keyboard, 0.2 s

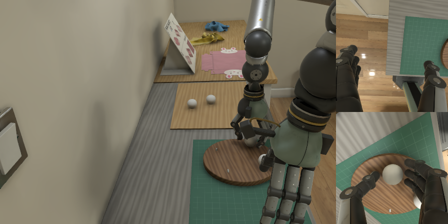R 233 567 890, -1 100 0, 88 1 -47, 49, tips 0 -34 145, 23 32 147, 0 33 147, -23 32 147. L 160 397 442, -26 97 4, 11 -1 99, 126, tips 0 76 145, 23 -74 147, 0 -74 147, -23 -74 147. Base. Camera 617, -3 45 89, 100 7 0

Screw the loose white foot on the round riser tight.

R> s1 q26
